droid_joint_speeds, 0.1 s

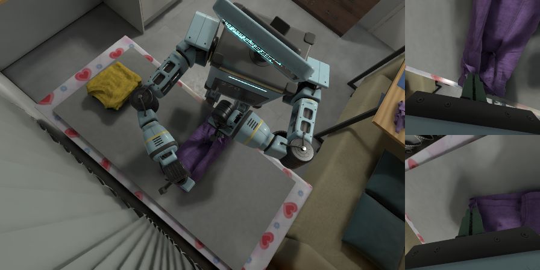R joints 94 25 -76 77 84 -76 68, 589 -81 71, 11 33 -94, -31 -88 -35, 3. L joints 116 3 -93 111 97 -98 87, 317 -15 134, 6 21 -97, -35 -91 -22, 3. Torso joints 473. Base. Camera 676 -140 1086, -32 5 -95, -32 93 16

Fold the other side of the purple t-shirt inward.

[-0.15, 0.22, 0.11, 0.16, 0.09, 0.17, -0.08, 1.00, -0.07, -0.35, -0.06, -0.24, -0.02, -0.06, -0.15, 1.00, 0.000, 0.000, 0.000, 0.00]
